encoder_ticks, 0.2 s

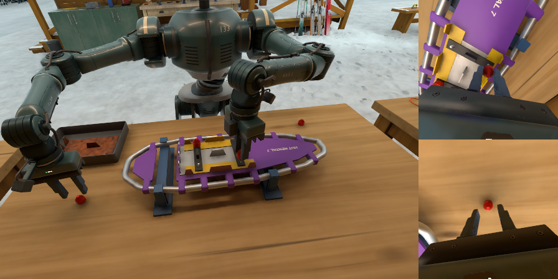R joints 88 56 -94 68 -89 84 4, 539 -427 51, 0 1 -100, 15 -99 -1, 40. L joints 87 14 -79 74 84 -100 167, 525 42 123, 0 0 -100, 95 30 0, 23. Torso joints 340. Base. Camera 917 -69 501, -77 5 -64, 10 99 -4
3051,2680,980,2822,1041,3007,2092,40,3040,2206,1153,2887,3005,914,3944,23,340,0,0,2048

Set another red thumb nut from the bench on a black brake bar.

3050,2680,979,2823,1039,3005,2093,40,3040,2208,1153,2888,3006,914,3943,0,340,0,0,2048
